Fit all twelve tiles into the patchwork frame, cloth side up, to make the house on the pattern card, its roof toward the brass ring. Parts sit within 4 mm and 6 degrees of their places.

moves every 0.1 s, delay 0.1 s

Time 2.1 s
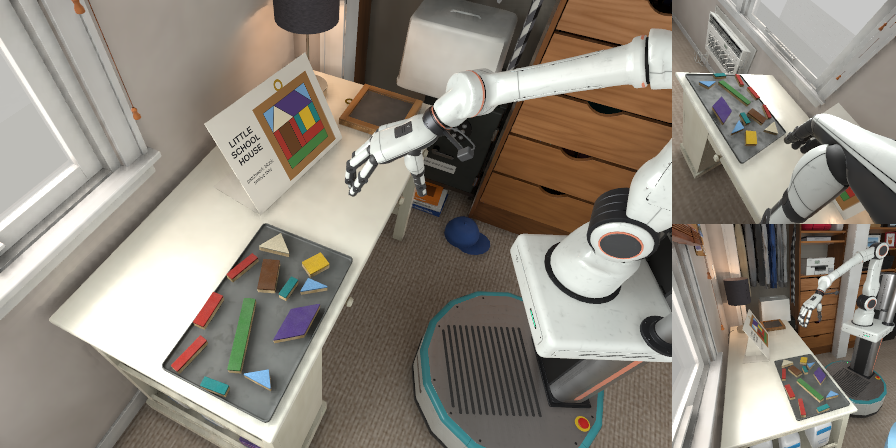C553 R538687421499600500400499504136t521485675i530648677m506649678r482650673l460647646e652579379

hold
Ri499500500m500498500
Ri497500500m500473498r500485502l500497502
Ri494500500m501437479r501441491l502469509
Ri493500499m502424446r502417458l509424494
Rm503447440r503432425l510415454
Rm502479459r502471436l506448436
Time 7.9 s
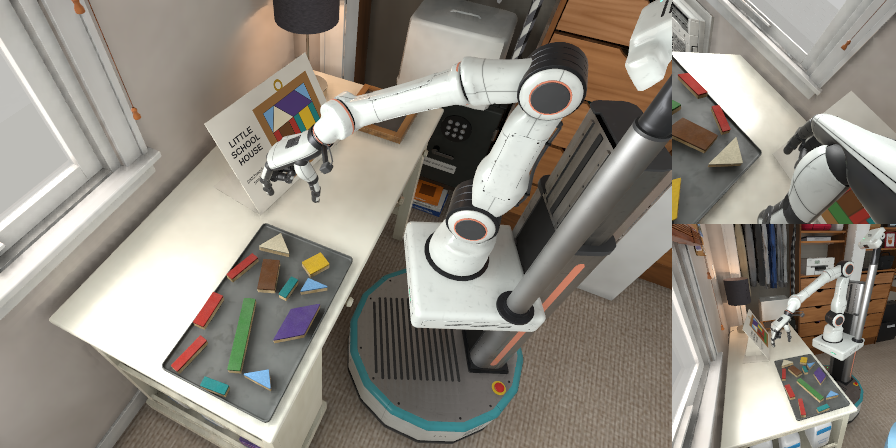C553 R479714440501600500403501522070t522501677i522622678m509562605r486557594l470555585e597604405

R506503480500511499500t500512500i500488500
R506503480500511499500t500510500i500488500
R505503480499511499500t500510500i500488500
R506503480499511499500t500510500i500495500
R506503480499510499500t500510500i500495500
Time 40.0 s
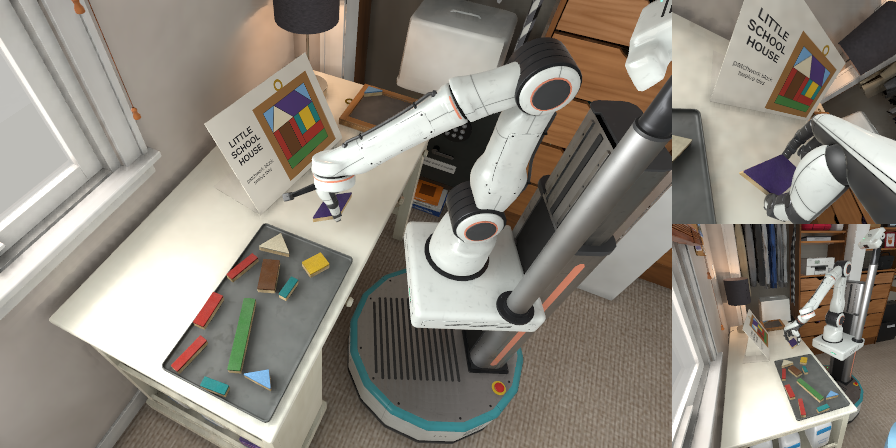C553 R507723443519598502480502598044t522521677i522609678m509564589r486560580l469560572e592604408

R514500550502500500500
R513500550
R513499550
R513499550
R513499550
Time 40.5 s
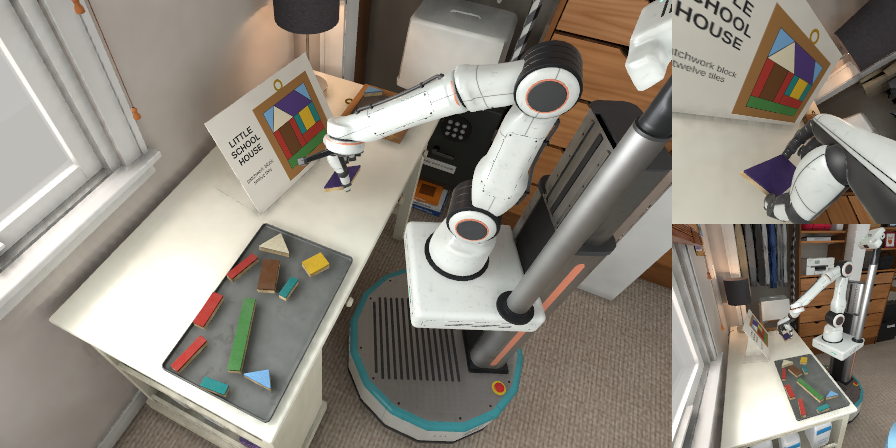C553 R515723470520598502480502598044t522521677i522609678m509564589r486560580l469560572e594604406

R513499551
R513500550
R513500550
R513499550502501501500
R513499551
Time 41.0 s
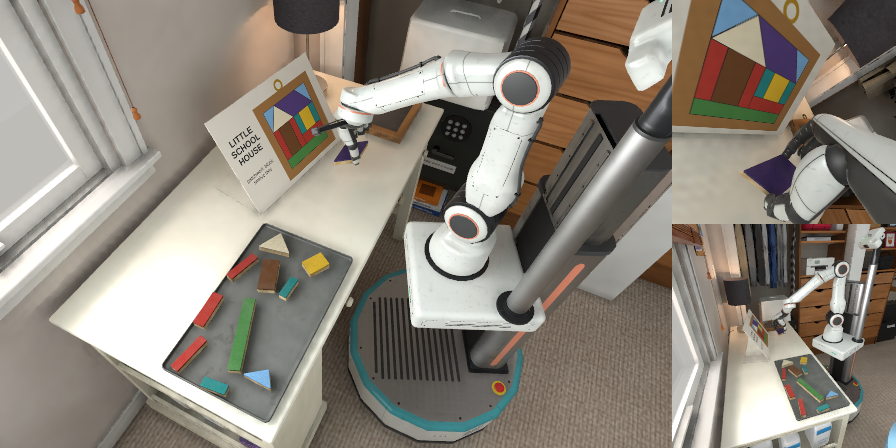C553 R522723498520598502480502598044t522521677i522609678m509564589r486560580l469560572e588604409

R513499551
R513500550
R513500551
R513499551
R513499551
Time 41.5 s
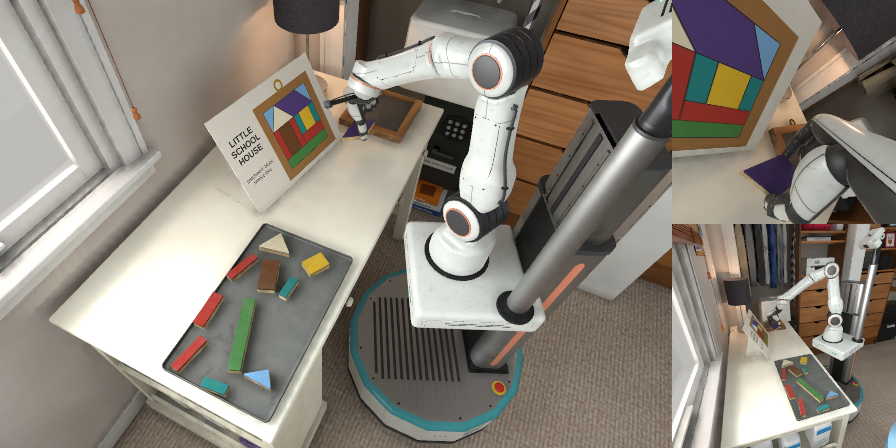C553 R529723525519598502481502598044t522521677i522609678m509564589r486560580l469560572e580605420

R513499551
R514500552
R514500550
R513501550
R511502545
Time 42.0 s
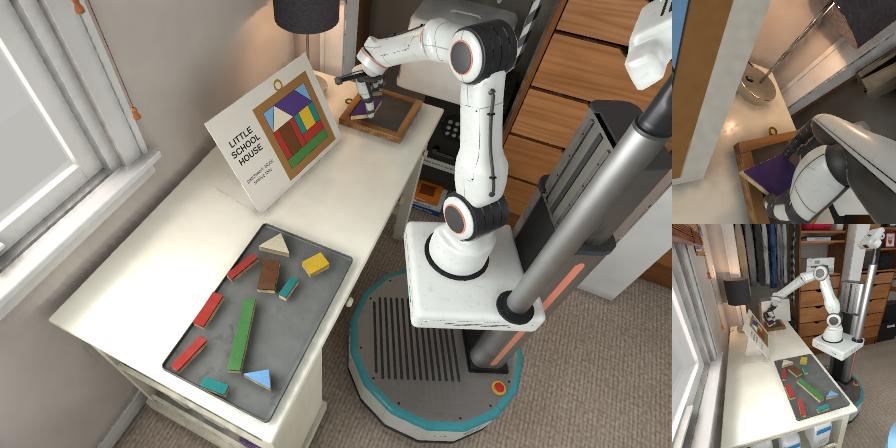C553 R537724553520598502481502598044t522521677i522609678m509564589r486560580l469560572e575609436

R510504538
R508506528
R504508517
R502505508
hold
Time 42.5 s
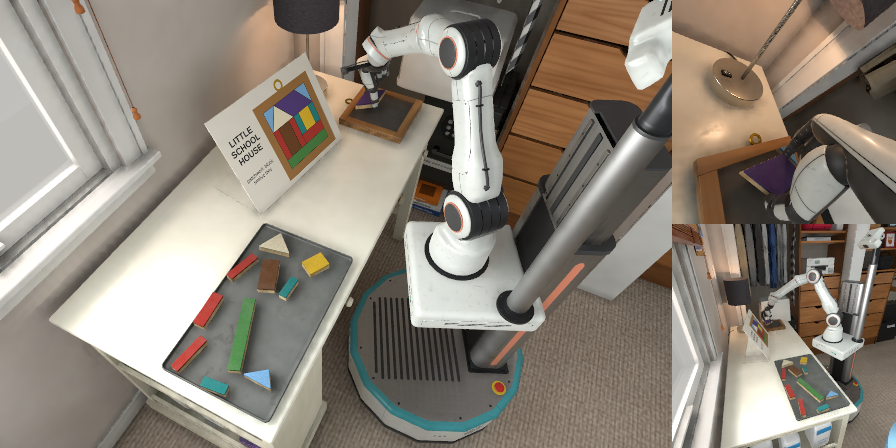C553 R541727568520598503481501598044t522521677i522609678m509564589r486560580l469560572e573616449

hold
hold
hold
hold
R499499498
hold
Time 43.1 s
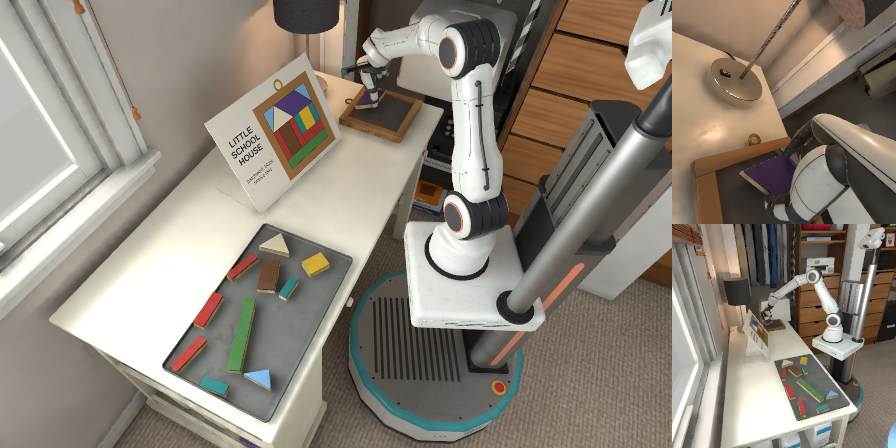C553 R541727569520598504481500598044t522521677i522609678m509564589r486560580l469560572e573616450

hold
hold
R502500499501501500500
R504500499
R503501499
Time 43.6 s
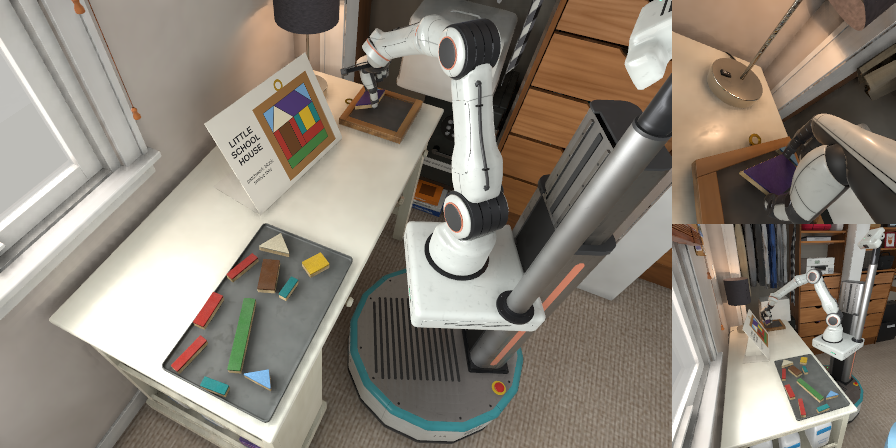C553 R541727569520598504481500598044t522521677i522609678m509564589r486560580l469560572e573616449

R501503500
R500507500
R500510499
R500510498
R500508499501500500500
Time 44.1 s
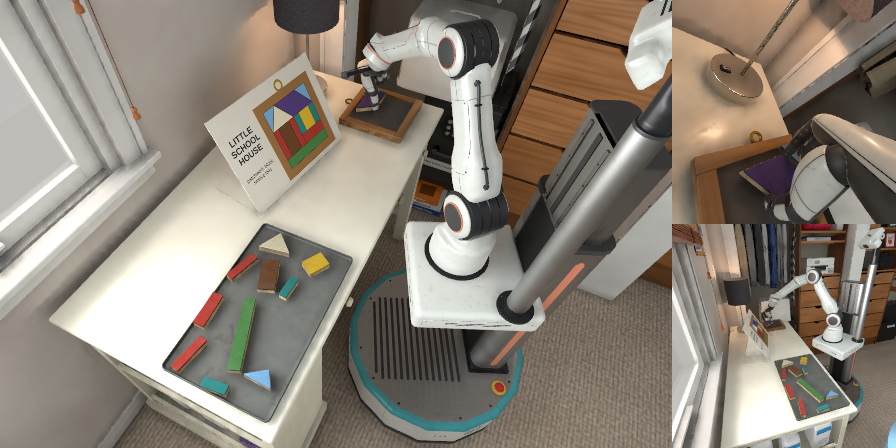C553 R542731569520598504482499598044t522521677i522609678m509564589r486560580l469560572e572616451

R500504499
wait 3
Rt501508499i501492499r500501499
Rt500503500i500497500
Rt500499500i500501500r500499500
Rt500499500i500501500r500499500
Rt500498500i500502500
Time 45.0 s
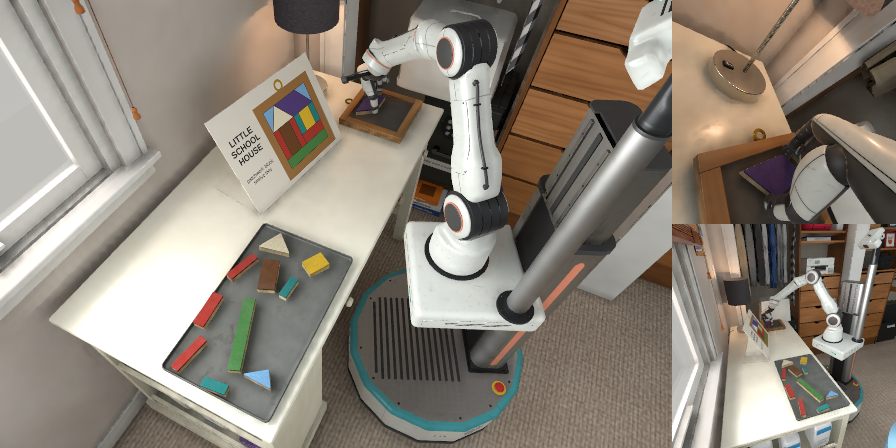C553 R542733569520598505482499598046t522520677i521611678m509564589r486560580l469560572e572617451

Rt500498500i500502500
Rt500496500i500505500m500499503r500500502l500499502
Rt500497500m500499508r500499505
Rt500499500m500499508l501497507
Rm500500509r500498509l502496506
Rm500499508l501498507
Rm500499507r500499506l501500505
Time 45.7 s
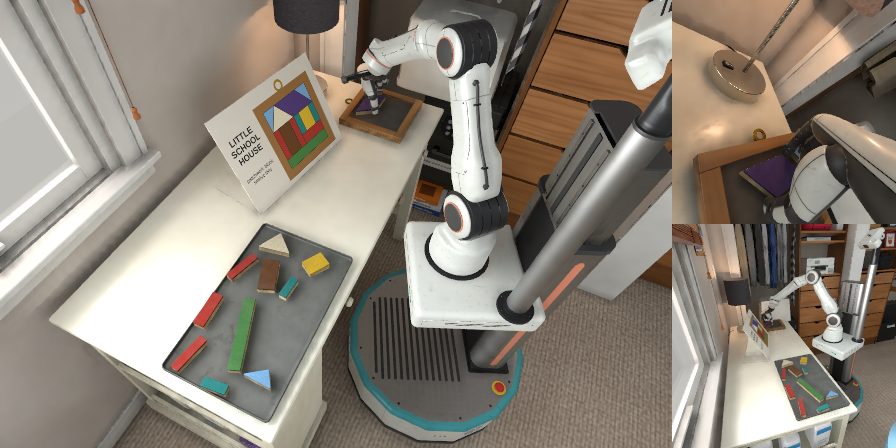C553 R542733569520598505482499598052t522516677i521616678m509563598r486558586l469556579e572617451

Rl500500503
R501497499505501501500r499500503l500500502
R502495497510501502500
R501494496511500502500r500500501
R500496496509500502500
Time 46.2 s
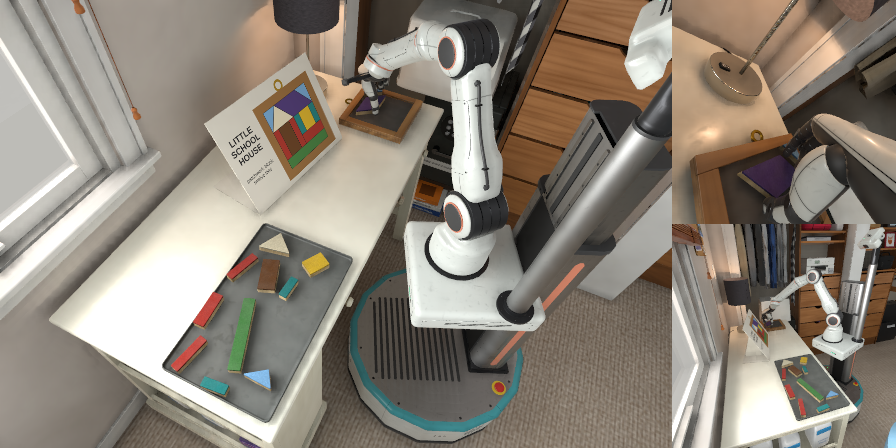C553 R542732569518598512483491598051t522517677i521616678m509562605r486557594l469555584e573615449

R500497497508500502500
R499498501506500501500
R498499506
R498500509
R498499510
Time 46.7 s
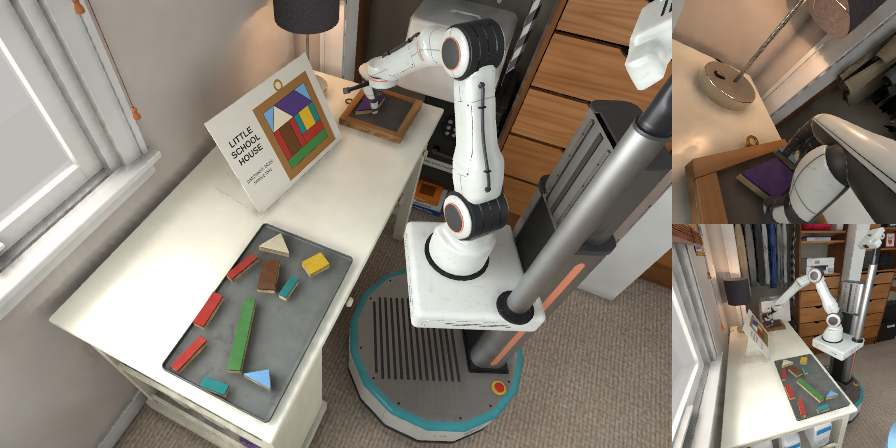C553 R542731570516596524483479596051t522517677i521616678m509562605r486557594l469556584e573614447

R498499509
R498498509
R499499507
R499499505
R500499502
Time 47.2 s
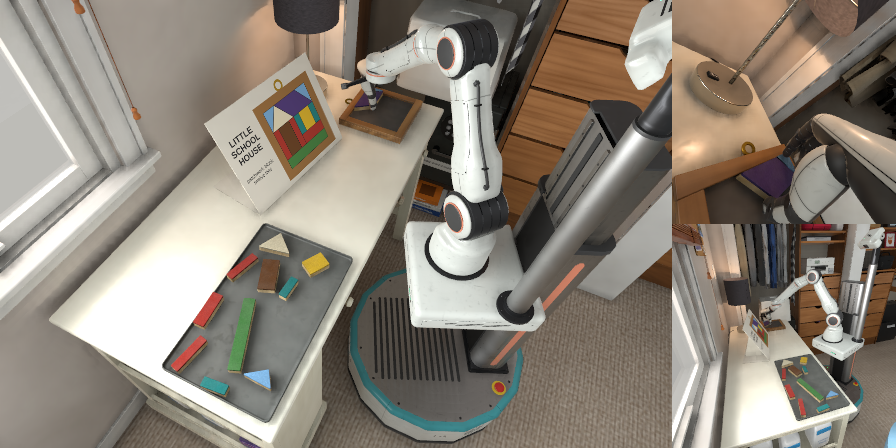C553 R541731575516596524483479596051t522517677i521616678m509562605r486557594l469556584e572616451

hold
R500498500t499501500
hold
hold
R500494498
R501488496
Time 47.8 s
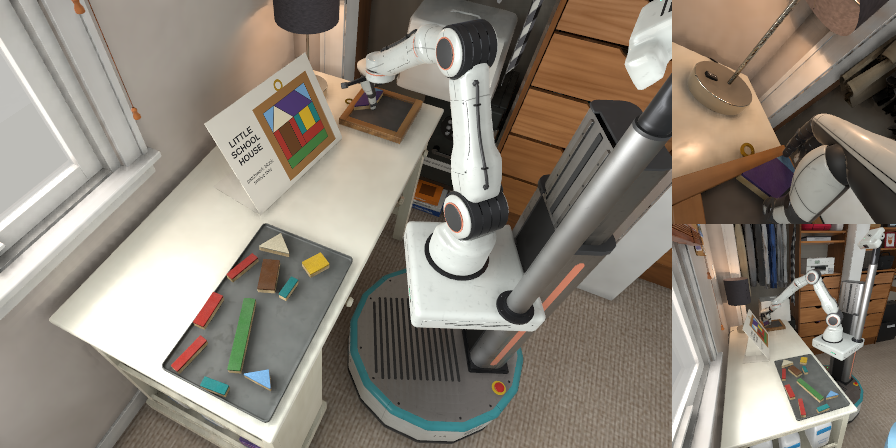C553 R540731576516596524483479596052t521516677i521616678m509562605r486557594l469556584e572617451

R500482495
R499482495500499500500
R496486488499498500500
R493493477499497500500t500501500i500499500
R488497467499496501500t501505500i500495500
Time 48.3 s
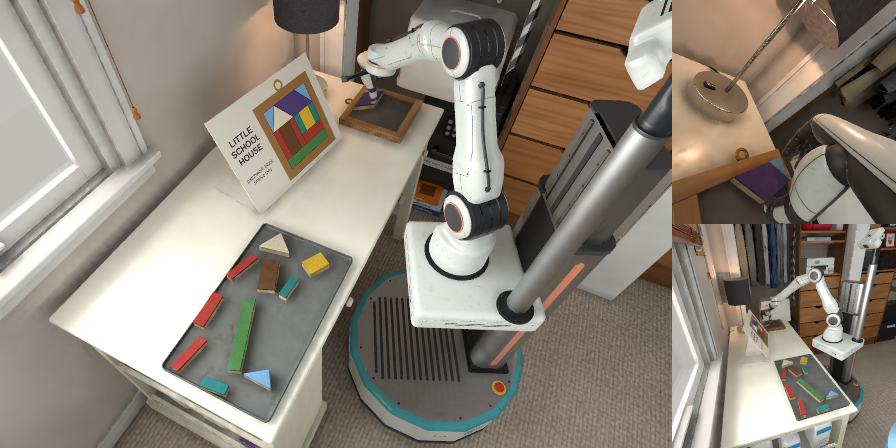C553 R540723573516596524481479596051t521517677i521616678m509562605r486557594l469556584e573613446

R485498460499496501500
R483499454498495501500t500501500i500499500
R482500451498494501500t500504499i500496499m500500499r500500499l501500499
R482501450498494501500t500500499i500499500m500500501r499500500l501500500
R482501449497494500500t500504500i500495500m500500499r500500499l500500499
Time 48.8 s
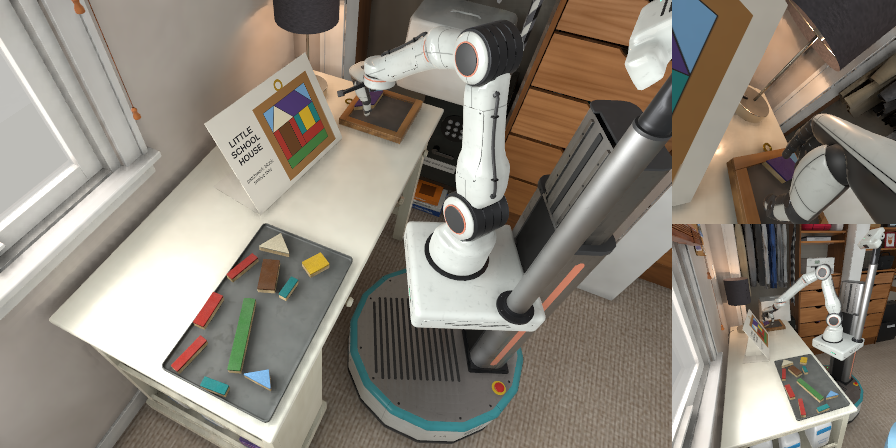C553 R531722551512596524473480594044t521521677i522612678m509562605r486557594l470556584e576608431

R482501450497494500500t500500501i500501500m500500501r500500501l500500501
R482501449497494501500i500501500
R482502449497493501500t500499500
R482502450497493501500
R482502451496494500500
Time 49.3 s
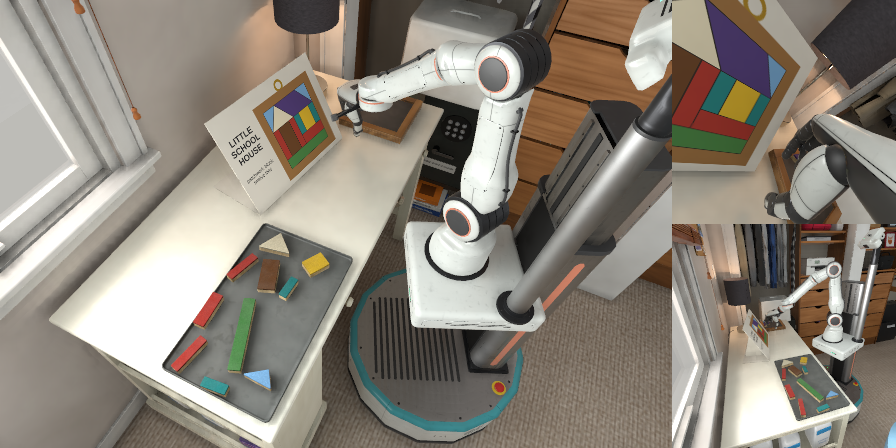C553 R521722524508597523463481591042t522523677i521610678m509562606r486557594l470555585e583604416

R482501451496494500500
R481501450497494500500
R481502450497494501500
R482502450496493501500
R482501451496493500500
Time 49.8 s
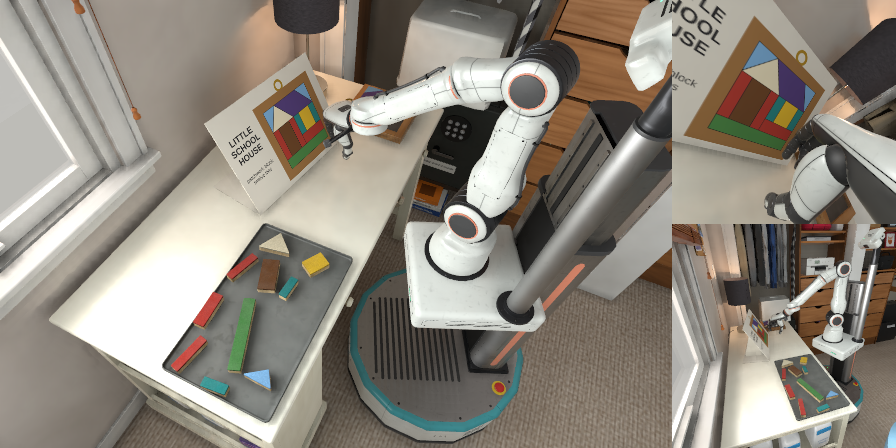C553 R510723497505598521453483587042t522523677i521611678m509562606r486557594l470555585e592604406

R481501451497494500500
R481502451497494500500
R481501450496493500500
R481501451496493500500
R481501450496493500500
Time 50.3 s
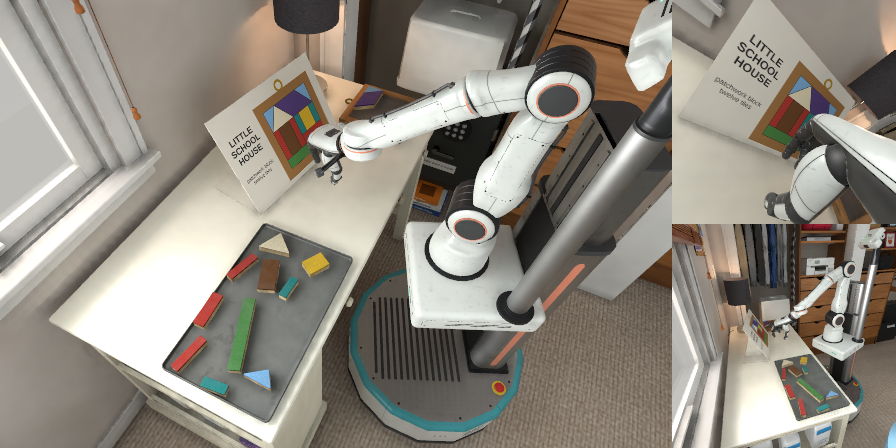C553 R500723471502598519443486581042t522523677i521611678m509562606r486557594l470555585e600604404

R481501450496494500500
R481501451496494500500
R481501452496493500500
R481501452497493500500
R481501451497494500500
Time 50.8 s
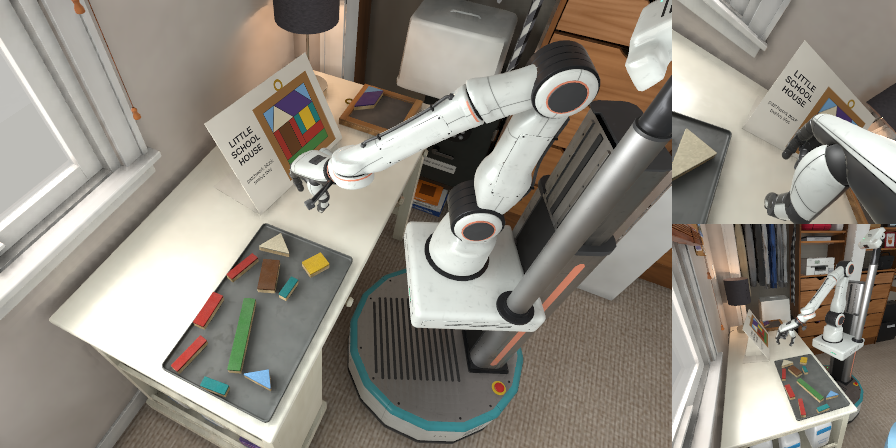C553 R490723443500599516434488574042t522523677i521611678m509562606r486557594l470555585e600604407

R480501450496494500500
R481501450496493499500
R481500451497493499500
R481500452497494500500
R480501450496494500500
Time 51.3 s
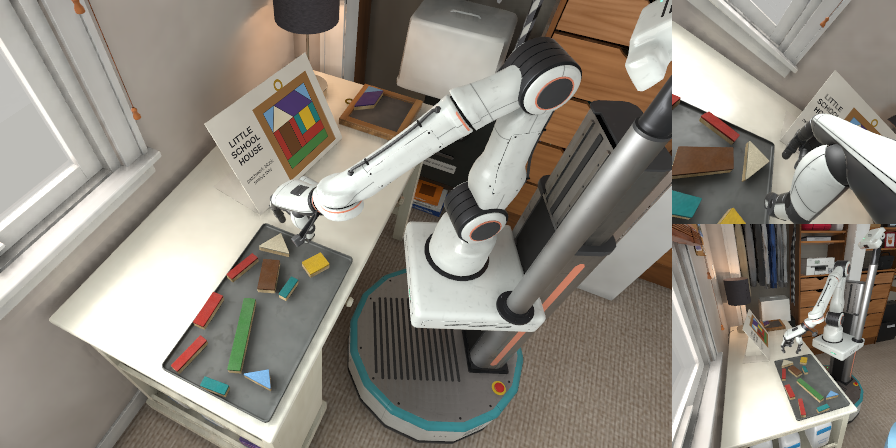C553 R479723417499599513426490566042t522523677i521611678m509562606r486557594l470555585e590604408

R481501451496493500500
R481500452497493500500
R481500451497494500500
R481500450497494499500
R481500451497493499500
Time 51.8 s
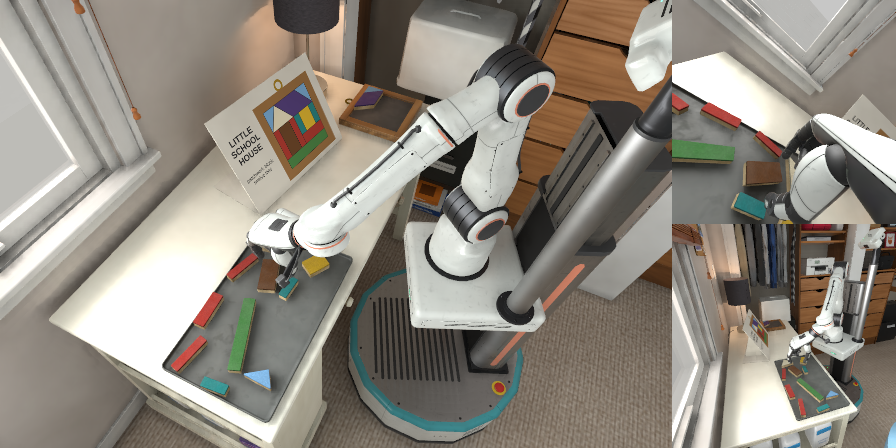C553 R469724389498600509419493558042t522523677i521611678m509562606r486557594l470555585e578604403

R481500451497493500500
R482500452497494500500
R481500451497494500500
R481500451497494500500
R481500451497493500500
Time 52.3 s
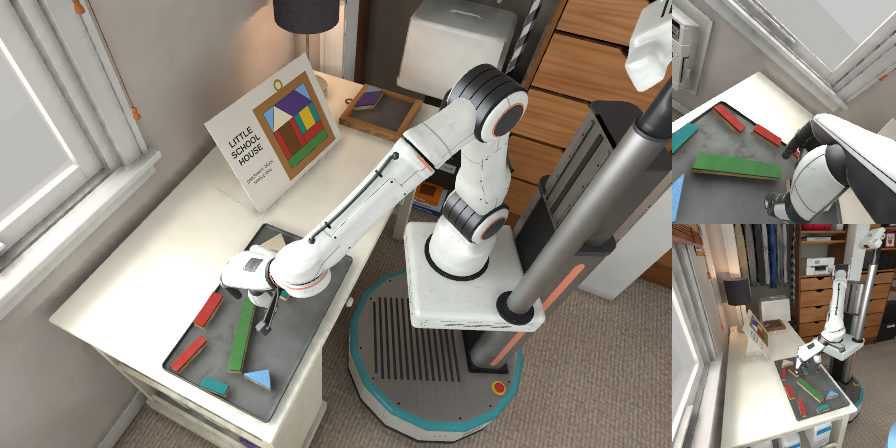C553 R458724363499600506413496549042t522523677i521611678m509562606r486557594l470555585e566608393

R482499454497494500500
R488499469497496501500
R495499488498498501500
hold
hold
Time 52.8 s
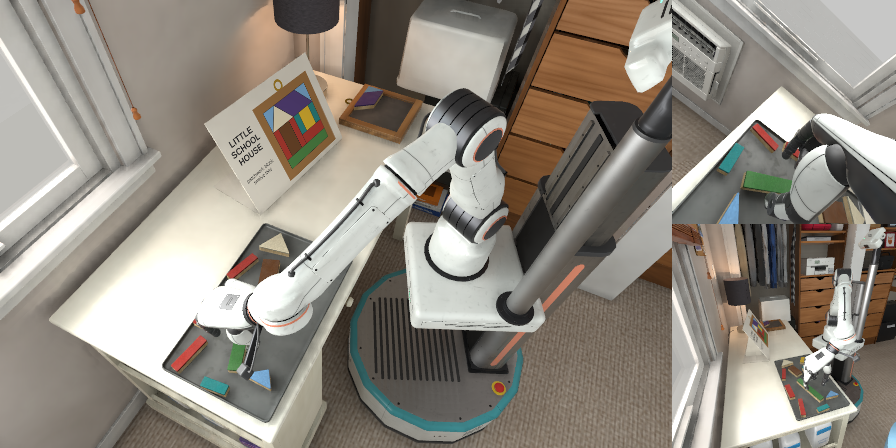C553 R451724343499600503409497541042t522523677i521611678m509562606r486557594l470555585e558612385

hold
hold
R501499502
hold
R501499502
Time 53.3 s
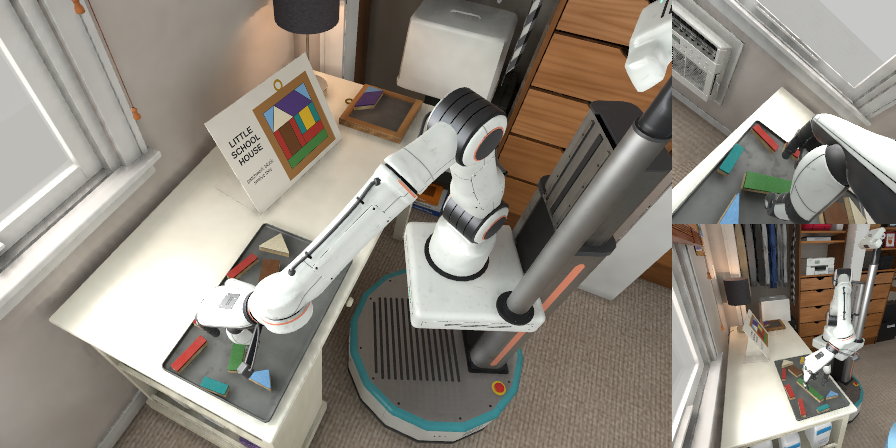C553 R451724343498600503409497541042t522523677i521611678m509562606r486557594l470555585e558612385

hold
hold
R493501480499497500500
R486503460499495499500
R484507456499495499500
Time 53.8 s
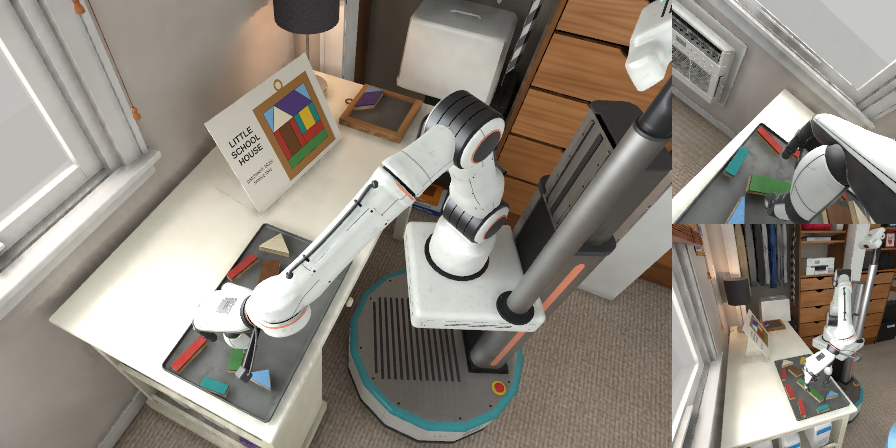C553 R448724338498600501408498538042t521523677i521611678m509562606r486557594l470555585e557613384

R487510466498496500500
R492512478498497501500
R496512489499498501500
R499508496
R500502499
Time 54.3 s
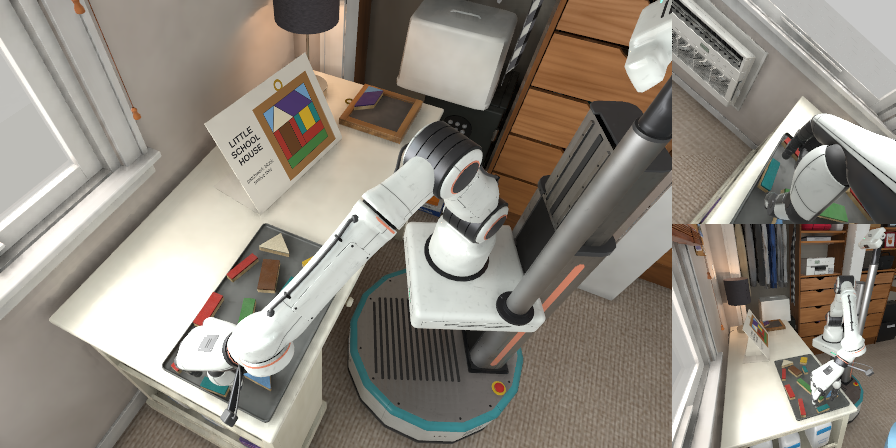C553 R443731324499600501406499533042t521523677i521611678m509562606r486557594l470555585e549620375

hold
hold
R498499503499500500500
R496499504498500500500
R497503503
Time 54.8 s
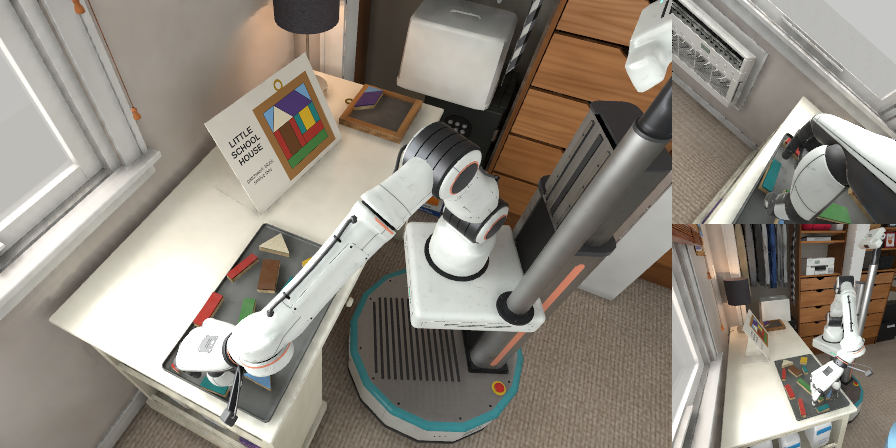C553 R442731324499600500406499533042t521523677i521611678m509562606r486557594l470555585e548621375

R499506502
R501510501
R501510501
R501508501
R501506501
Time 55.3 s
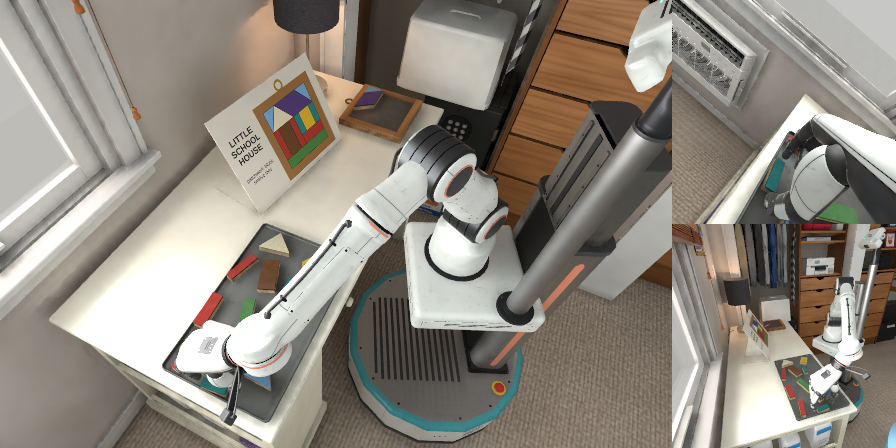C553 R441736324499600499406500533042t521523677i521611678m509562606r486557594l470555585e546622374

hold
R501501501
hold
Rt500504500i500497500
Rt500506500i500495500
Rt500506500i500495500
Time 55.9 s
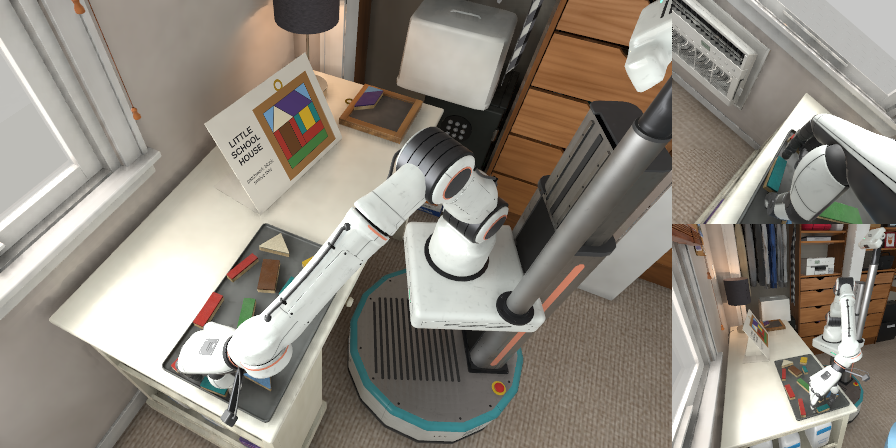C553 R441737324499600499406499533041t522523677i521610678m509562606r486557594l470555585e546623374

Rt500505500i500495500
Rt499500500i500499500
Rt500504499i500496499m500500499r500500499l501500499
Rt501508499i501492499m500499495r500500496l501500496
Rt501510499i501490499
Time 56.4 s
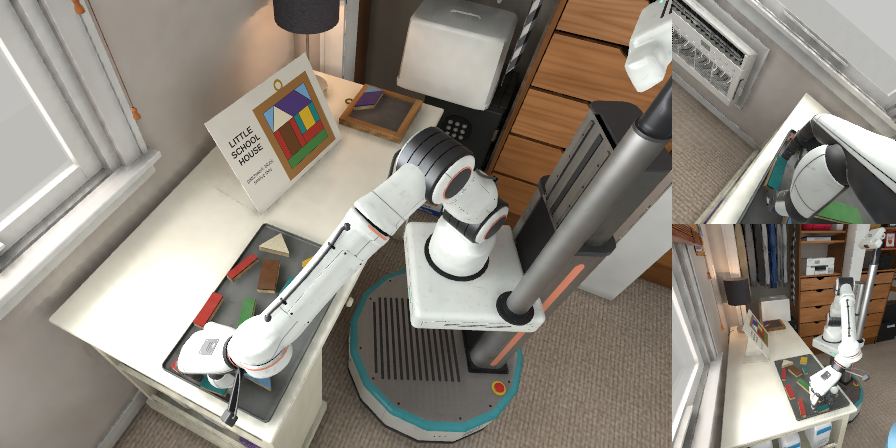C553 R441737324499600499406499533035t521528677i522606678m509562605r486557594l470555585e546622374

Rm500500495r500500496l501501496
Rt501510498i501489498m500500495r500500496l501501496
Rr500500496
Rm500500496r500501496l500501497
Rm500500496r500501496l500501497
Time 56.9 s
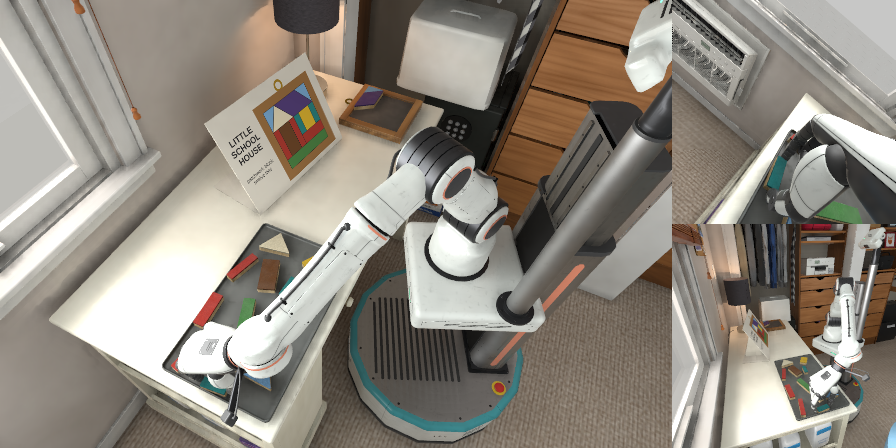C553 R441737324499600499406499533033t522529676i522604678m509561597r486557587l470557578e546622374

R501497501
R501489501t500511499m500500496r499501496l500501497
R501480501
R502475503i501491499m500501497r499501497l500501498
R504473508m500502498r500502498
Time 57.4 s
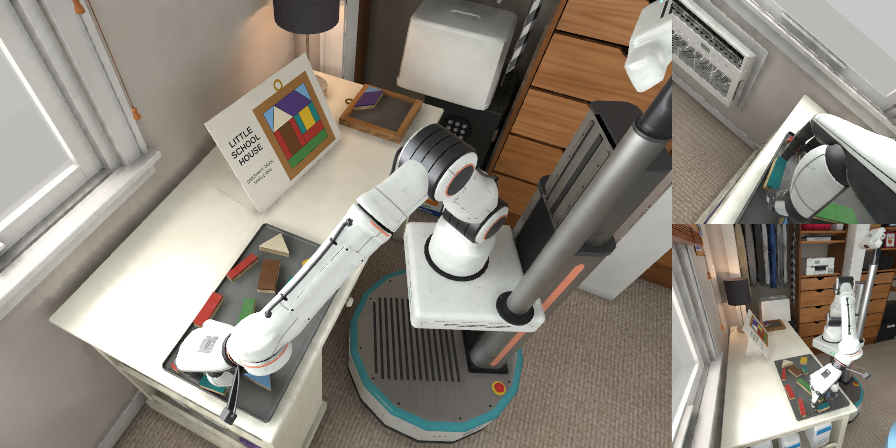C553 R442733324499600499406499533033t521528677i522604678m509562591r486558581l469558574e547621375

R510477521500501499500
R516482533499501498500
R520488541t501510498i500490498m500501500r499502499
R523492546499500498500
R524496547500501497500
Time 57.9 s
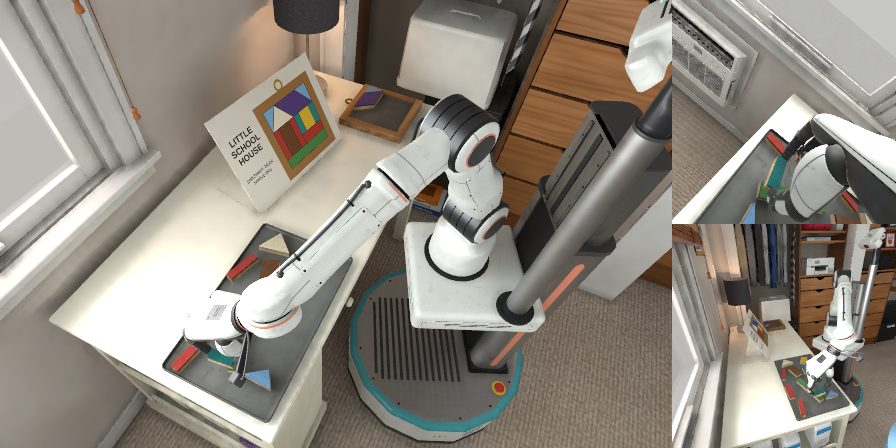C553 R448723337500600498406501534034t521529677i522605678m509564589r486560580l469559573e557613385

R523497547500501497500
R522498547
R523498548500501498500
R523499547500501497500
R522499547500501497500
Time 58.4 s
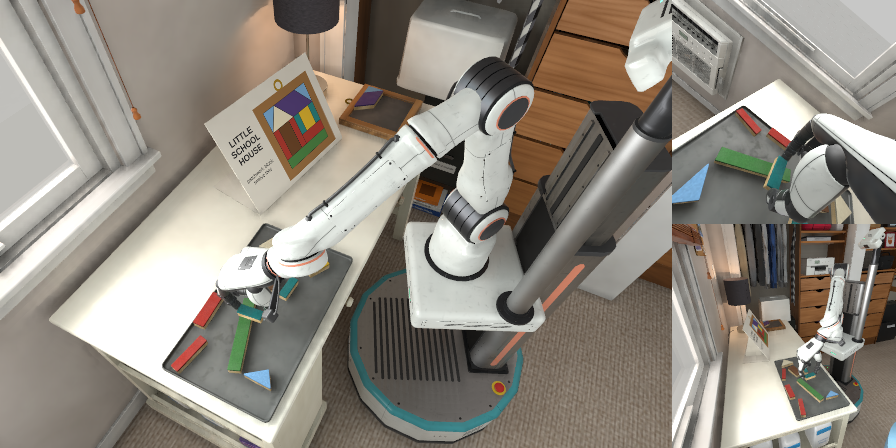C553 R461722363503600496406504534034t522529676i521605678m509564589r485561579l469559573e571606399

R522498547
R523498548500501498500
R523499547
R523499547500501498500
R522498546
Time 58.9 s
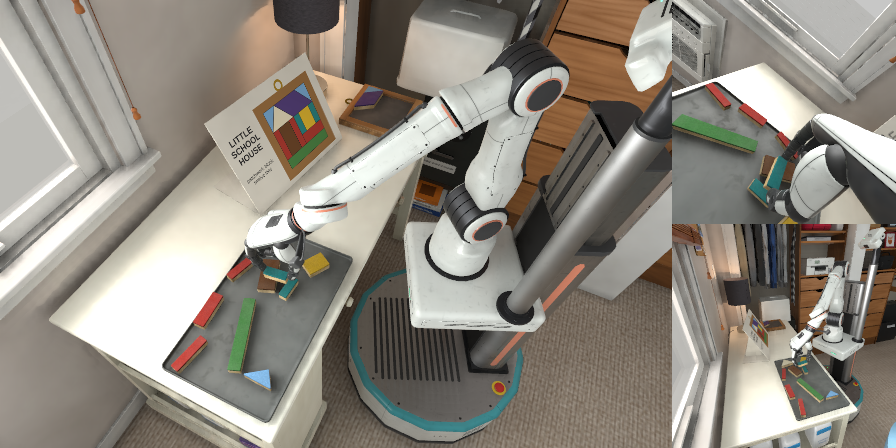C553 R473722388507600495407508535034t522529676i521605678m509564589r485561579l469559573e588604407

R522499547501501498500
R522499547
R523499548501501499500
R522499546500501499500
R522499547
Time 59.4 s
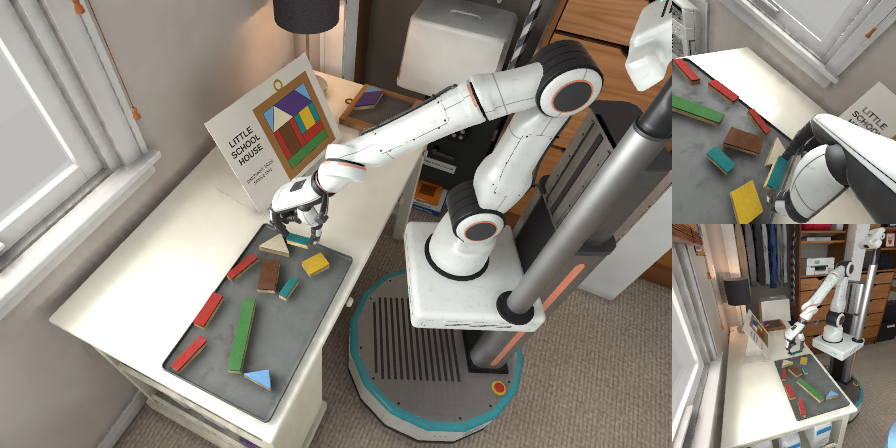C553 R486721414508599494407510536034t522529676i521605678m509564589r485561579l469559573e603605407

R523499548501501498500
R523499548
R522500546
R523500548501501499500
R523500548
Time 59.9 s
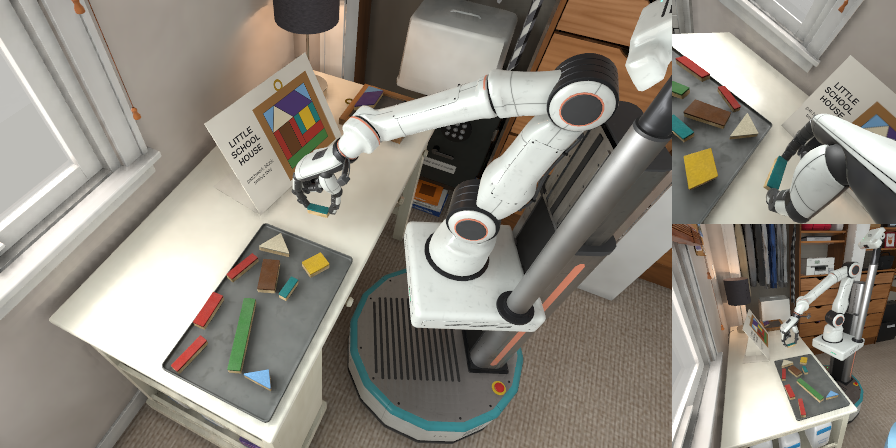C553 R498721439509599493408511537034t522529676i521605678m509564589r485561579l469559573e608606400

R523500548
R522500546501501499500
R522500547t500510499i502490499
R522500548502501499500
R522501547
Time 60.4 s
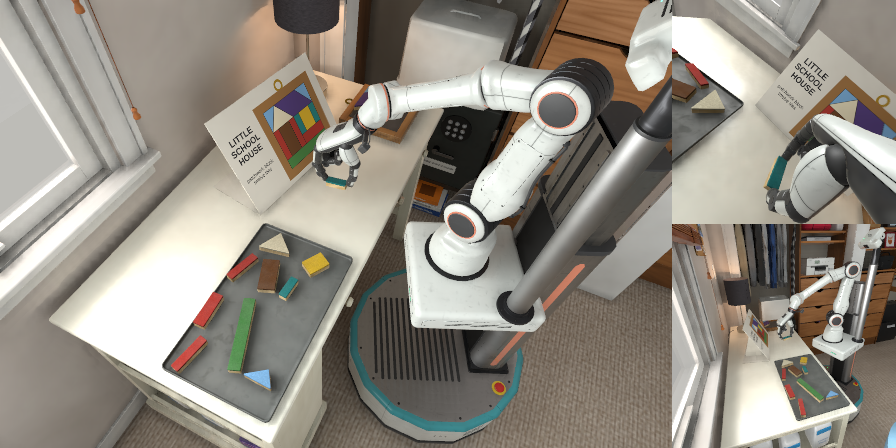C553 R511721465509599493408511538034t521529676i521605678m509564589r485561579l469559573e600605396

R523501547501501500500
R523501546
R523501547
R522501547502501500500
R522501547
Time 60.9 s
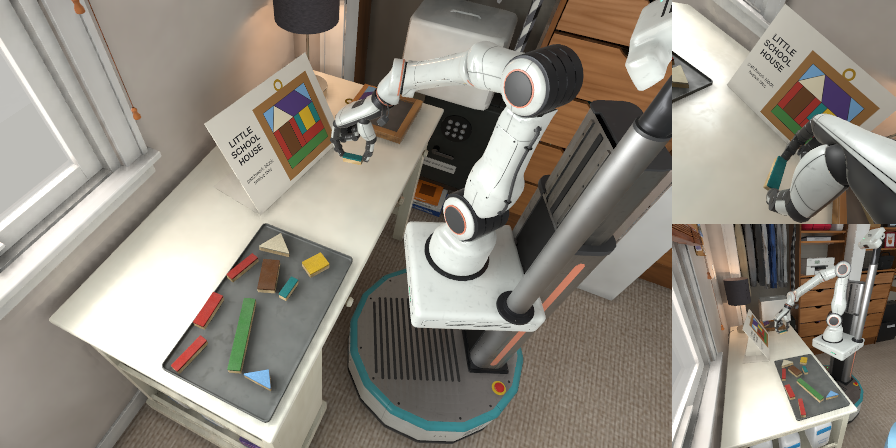C553 R524722490508599493409510540034t521529677i522605678m509564589r485561579l469559573e590604406

R523501546
R522501546501501500500
R522500546502501501500
R523500546
R523501546502501501500
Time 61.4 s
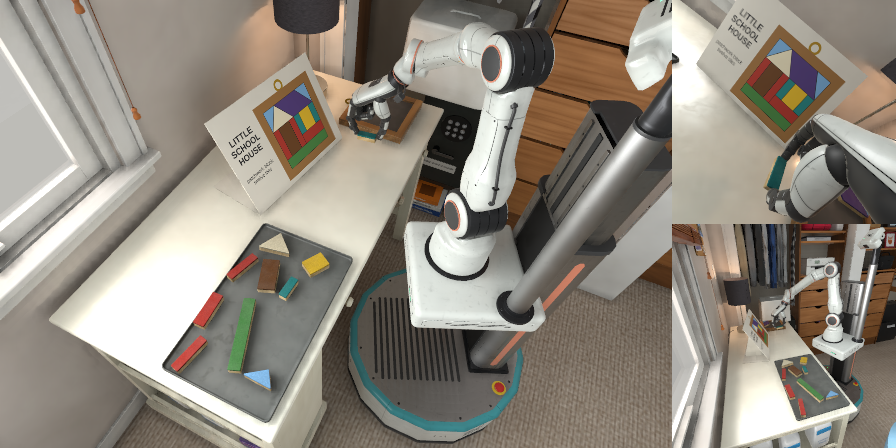C553 R536722516506600495409508541034t521529677i522605678m509564589r485561579l469559573e585605424

R523501546
R522501545501501501500
R522500545502501501500
R521500541502501501500
R513500525
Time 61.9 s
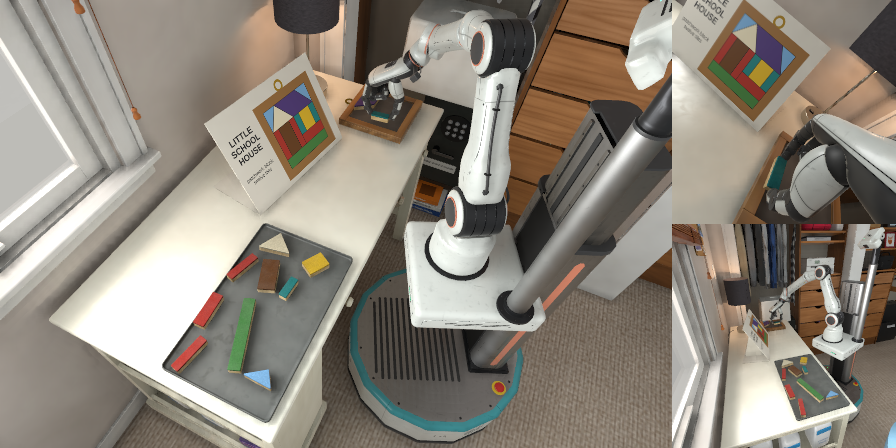C553 R549722541504600496409505542034t521529677i522605678m509564589r485561579l469559573e586611443

R504500508
hold
R499499498501500500500
hold
R500500499501500500500
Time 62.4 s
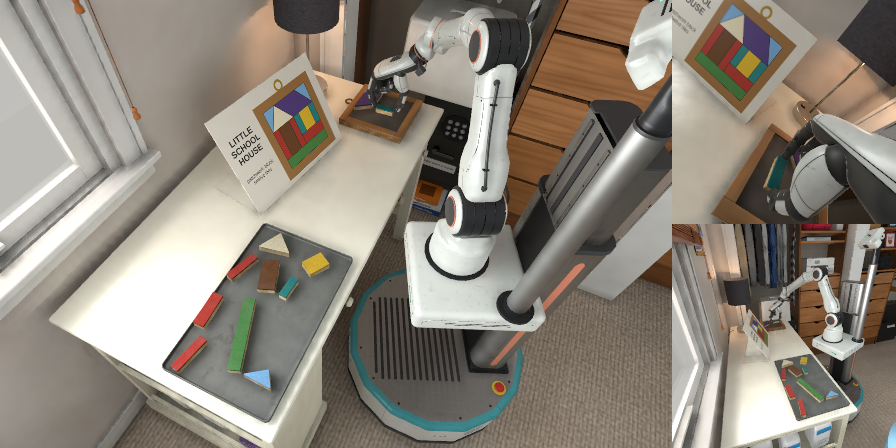C553 R552723548503600497410504543034t521529677i522605678m509564589r485561579l469559573e587613448

hold
hold
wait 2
R499499498
R499499497
hold
